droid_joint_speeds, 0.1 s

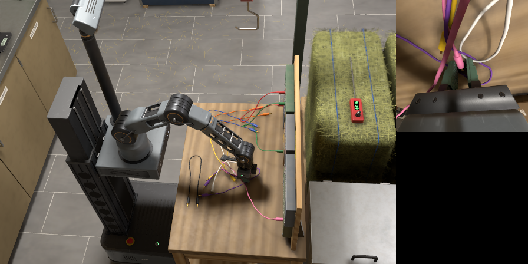R joints 7 49 88 0 43 -1, 569 -64 19, 0 1 -100, 11 99 1, 21. Torso joints 524. Base. Camera 699 -1162 1812, -17 59 -79, 98 14 -10

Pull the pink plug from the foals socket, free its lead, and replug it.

[0.00, 0.01, 0.00, 0.00, 0.00, 0.00, 1.00, 0.000, 0.000, 0.000, 0.00]
